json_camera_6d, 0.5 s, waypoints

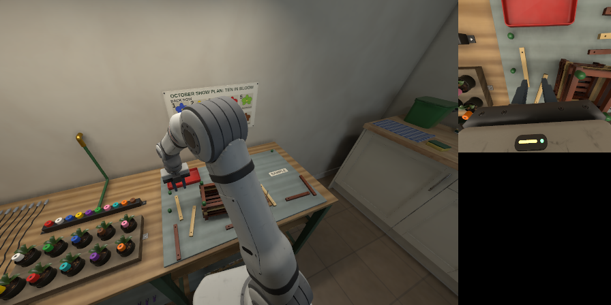R -230 163 718, 0 79 62, 91 -26 32, 29. Camera 726, 0 -79 -62
{"arm": {"position": [-0.230, 0.163, 0.718], "rotation": [-0.411, -0.563, 0.717, 0.912, -0.257, 0.321], "gripper": 0.029}}

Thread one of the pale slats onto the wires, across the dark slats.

{"arm": {"position": [-0.265, 0.244, 0.774], "rotation": [-0.416, -0.563, 0.714, 0.909, -0.255, 0.329], "gripper": 0.029}}
